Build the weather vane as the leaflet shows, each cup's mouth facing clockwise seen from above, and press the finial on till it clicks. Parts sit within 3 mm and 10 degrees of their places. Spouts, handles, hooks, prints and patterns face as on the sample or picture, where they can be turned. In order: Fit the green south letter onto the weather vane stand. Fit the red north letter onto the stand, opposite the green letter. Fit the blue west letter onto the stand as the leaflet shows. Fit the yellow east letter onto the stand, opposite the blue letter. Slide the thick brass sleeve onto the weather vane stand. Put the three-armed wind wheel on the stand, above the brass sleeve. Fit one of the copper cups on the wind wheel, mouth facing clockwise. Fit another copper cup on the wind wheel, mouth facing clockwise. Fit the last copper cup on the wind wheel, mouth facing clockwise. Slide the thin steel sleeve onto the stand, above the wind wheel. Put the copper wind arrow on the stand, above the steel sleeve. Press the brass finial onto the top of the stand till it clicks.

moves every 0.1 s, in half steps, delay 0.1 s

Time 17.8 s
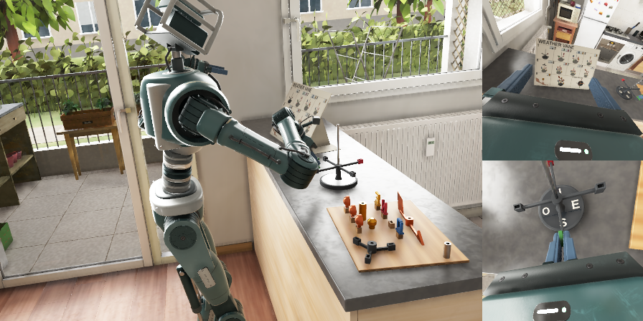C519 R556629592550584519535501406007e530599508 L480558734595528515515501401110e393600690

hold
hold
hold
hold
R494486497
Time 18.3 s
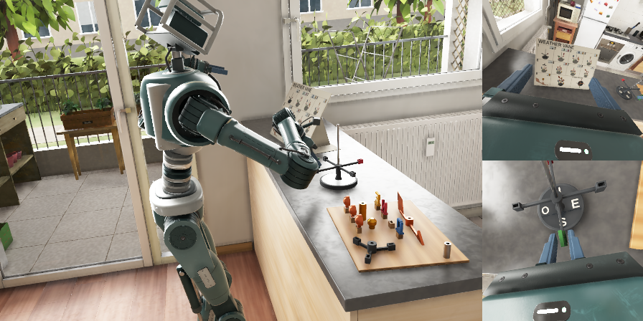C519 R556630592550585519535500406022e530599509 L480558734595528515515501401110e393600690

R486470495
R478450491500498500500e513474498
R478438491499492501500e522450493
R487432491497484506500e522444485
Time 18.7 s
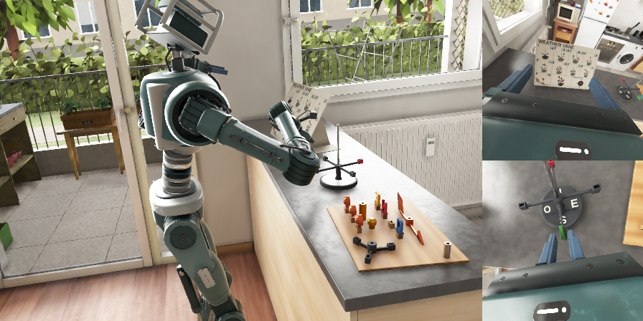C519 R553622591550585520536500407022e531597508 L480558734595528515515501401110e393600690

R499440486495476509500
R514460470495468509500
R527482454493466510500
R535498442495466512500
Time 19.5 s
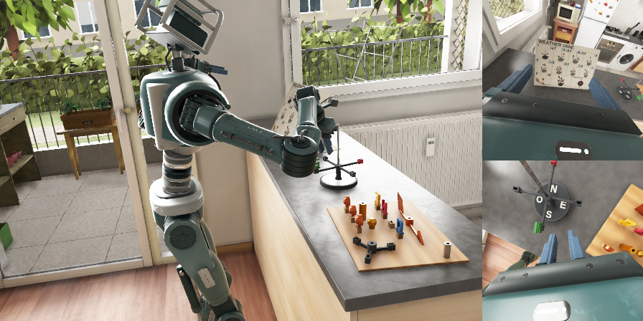C519 R561612574529591529570500429022e528583489 L480558734595528515515501401110e393600690

R545516428492464506500
R547516426492464506500
R545518425490466505500
R545518425490466505500
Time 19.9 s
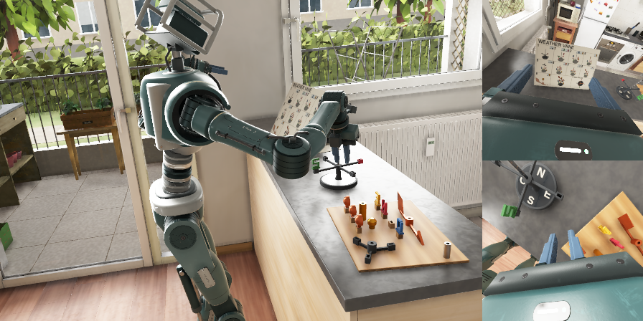C519 R572616557516595529587500451022e523580481 L480558734595528515515501401110e393600690

R547518426490464505500
R548518425489464503500
R547518423487464502500
R545520425487466502500
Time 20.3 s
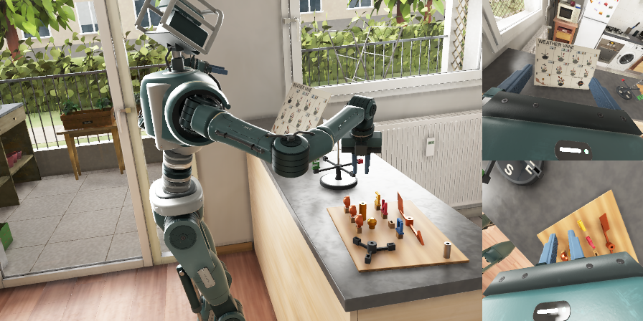C519 R582620540506597524597500475022e522579479 L480558734595528515515501401110e393600690

R545520430490468502500
R541524438492470500500
R533528446492474500500
R520528467493484499500
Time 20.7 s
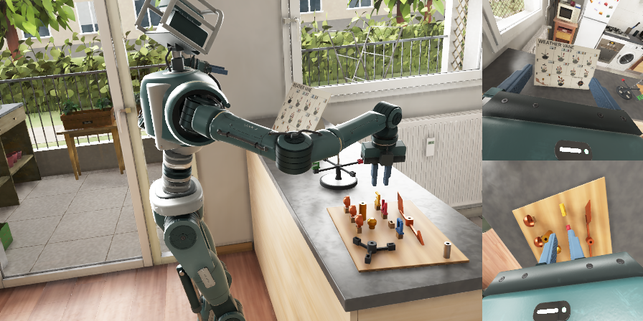C519 R591625526500598518600500498022e524578482 L480558734595528515515501401110e393600690

R509524487
R501516499
R500506500
hold
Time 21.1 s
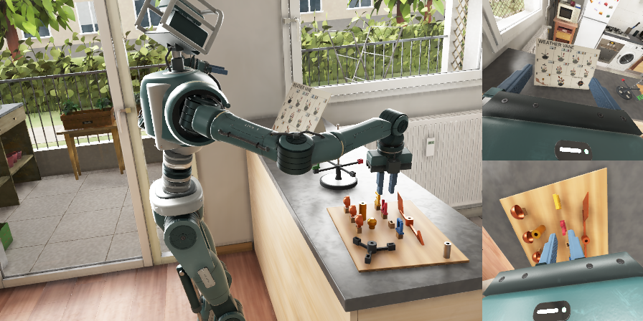C519 R593630523500599516600500503022e525579483 L480558734595528515515501401110e393600690

hold
hold
R500514503
R502530504
R500540506
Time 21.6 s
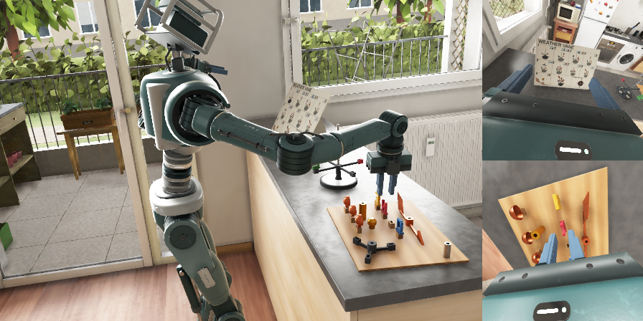C519 R593632523500599515600500502022e525579483 L480558734595528515515501401110e393600690

R502540504
R502536504
R500532503
R500528503
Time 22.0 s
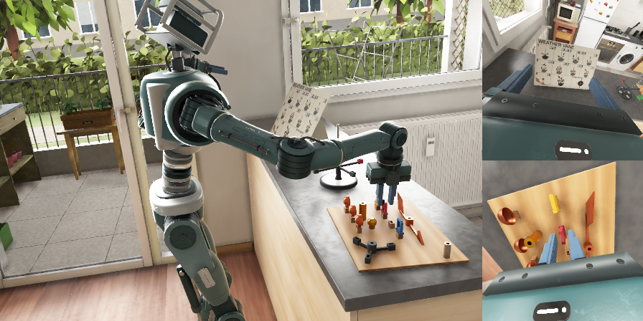C519 R593640524500599515600500502022e525582485 L480558734595528515515501401110e393600690

R500524503
R501514501
R500504500
hold
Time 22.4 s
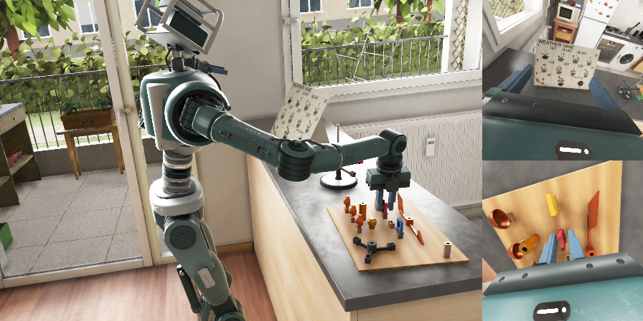C519 R594644524500599515600500502022e525584486 L480558734595528515515501401110e393600690

R500500500500500500478
R500500500
hold
hold
hold
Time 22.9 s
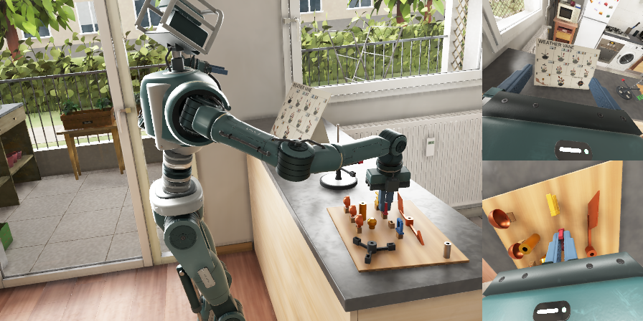C519 R593644524500599515600500502007e525584486 L480558734595528515515501401110e393600690

hold
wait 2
R500484500
R500468500500502500500
R500446500500510500500
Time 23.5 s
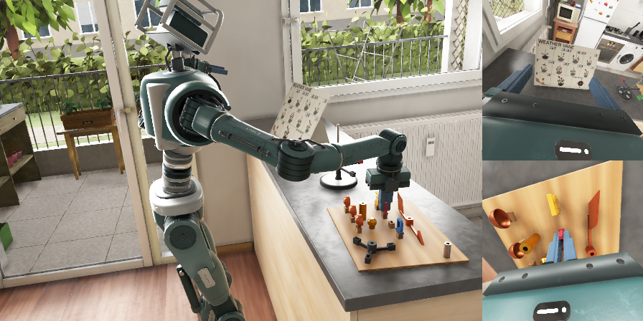C519 R593643524500599515600500502006e525584485 L480558734595528515515501401110e393600690

R502432504500518500500
R508432527500526500500
R516442553500534500500
R521456577500536500500
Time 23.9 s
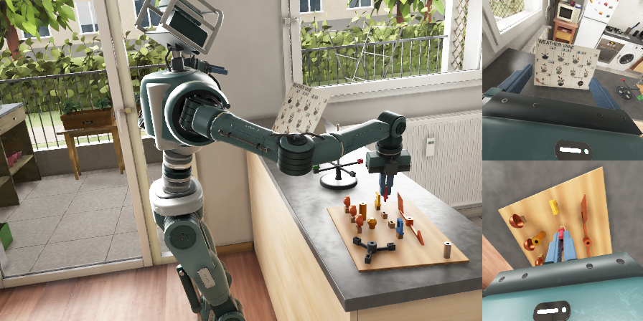C519 R594630526502599516600500490006e526579485 L480558734595528515515501401110e393600690

R526466590500538500500
R528474597500538500500
R531478599499538499500
R528480602499536499500
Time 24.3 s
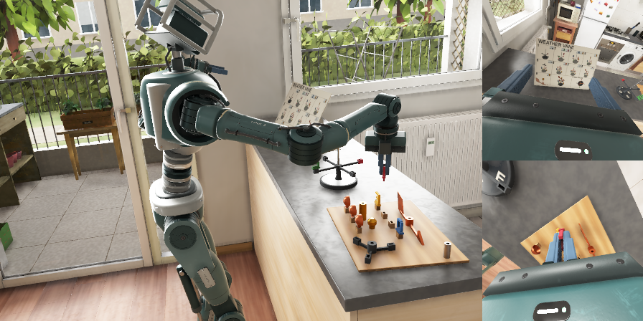C519 R599622544506599515593500463006e534578496 L480558734595528515515501401110e393600690

R525482602500536500500
R519486600501538499500
R514488600501538499500
R507490599500536497500
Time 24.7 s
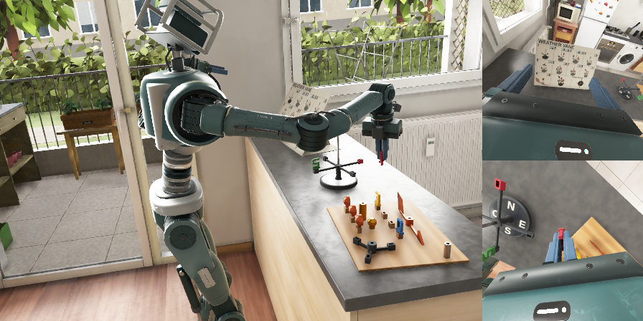C519 R605619566509599512580500440006e541575514 L480558734595528515515501401110e393600690

R501494596499534499500
R492498594500534500500
R484502591500534500500
R476506587501534499500
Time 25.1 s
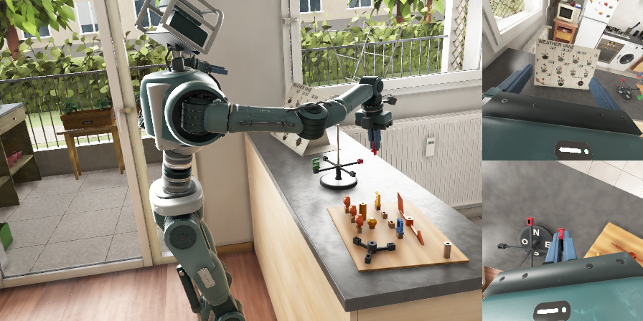C519 R605617587512599509562500421006e543572532 L480558734595528515515501401110e393600690

R472508583501532499500
R470510579500530500500
R472510575500528500500
R481516550500522500500
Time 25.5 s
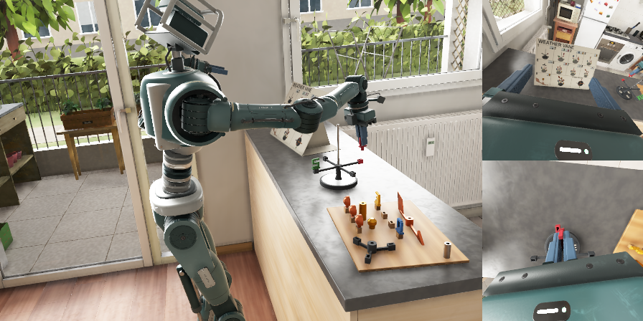C519 R600619603514599507544500410006e541572546 L480558734595528515515501401110e393600690

R491522524501514499500
R497524506
R500520500
R501512499
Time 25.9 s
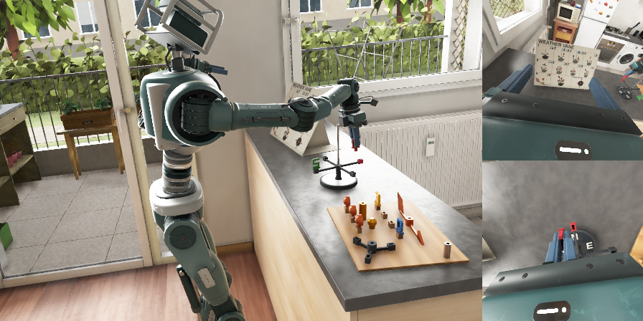C519 R596623612515599505531500405006e539573552 L480558734595528515515501401110e393600690

hold
R501500499499500501500
hold
hold
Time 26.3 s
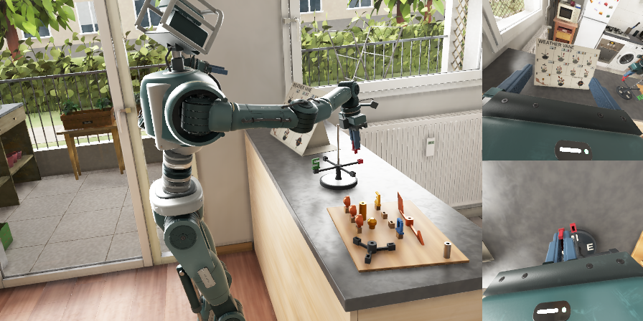C519 R596624612515599505531500405006e539574553 L480558734595528515515501401110e393600690

hold
R504504487
R510508474
R512510473
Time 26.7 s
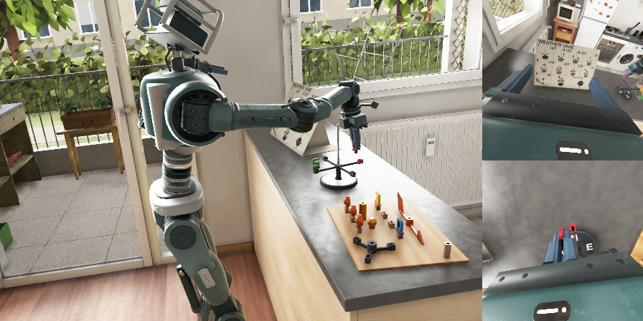C519 R597625611515599505531500405006e539574552 L480558734595528515515501401110e393600690

R509508478
R504508487
R501510496
R500510500
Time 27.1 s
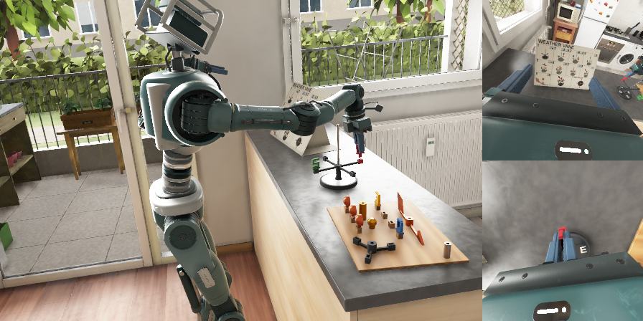C519 R599627606515599505531500405006e540575548 L480558734595528515515501401110e393600690

R501512501
R500514500
R500514500
R501516501
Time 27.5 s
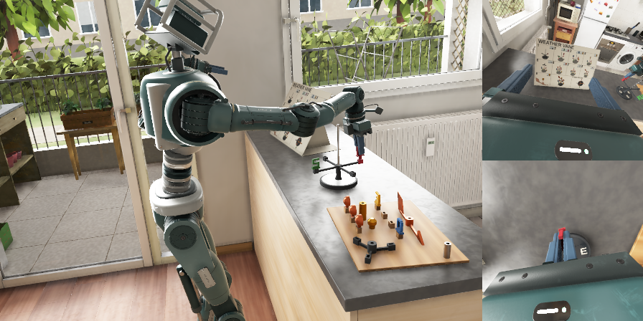C519 R599629606515599505531500405006e540576549 L480558734595528515515501401110e393600690

R500512500
R500506500
hold
R500500500
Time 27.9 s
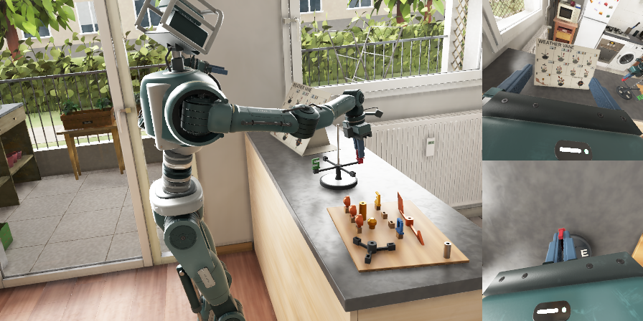C519 R599631606515599505531500405006e539577549 L480558734595528515515501401110e393600690

hold
hold
hold
hold
R500500500500500500516
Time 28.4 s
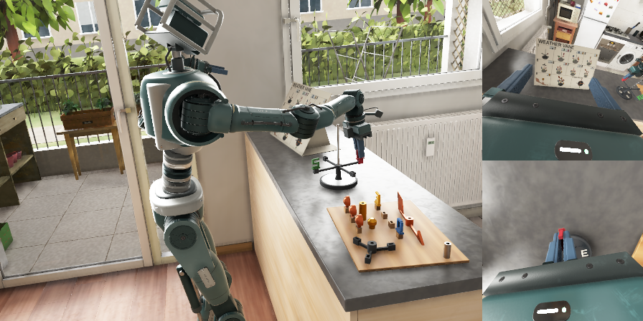C519 R599631606515599505531500405006e539577549 L480558734595528515515501401110e393600690

hold
hold
hold
hold
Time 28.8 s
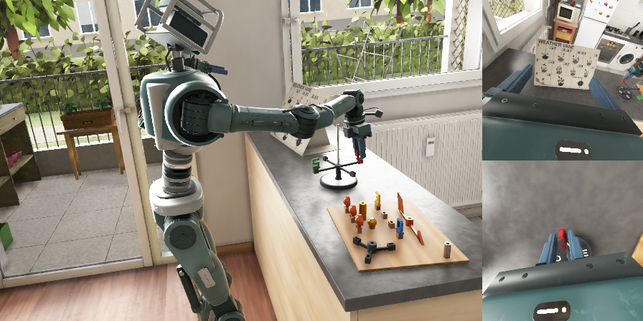C519 R599631606515599505531500405022e539577549 L480558734595528515515501401110e393600690

hold
hold
R497484500
R497466497
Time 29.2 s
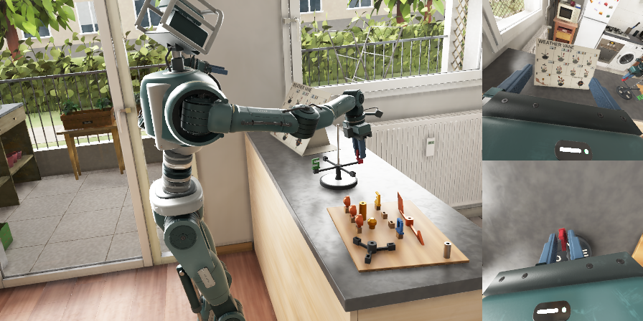C519 R599631606515599505531500405022e539577549 L480558734595528515515501401110e393600690

R501448487500500497500
R508444474501502496500
R528454449503504494500
R547472423504506493519
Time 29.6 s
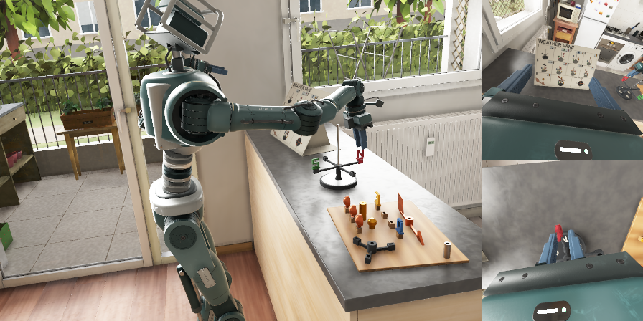C519 R599622604517598505530500405022e541574544 L480558734595528515515501401110e393600690

R547488408504508490500
R534494401502508489500
R522498397502508489500e495518405
R513502395502506489500e488524404
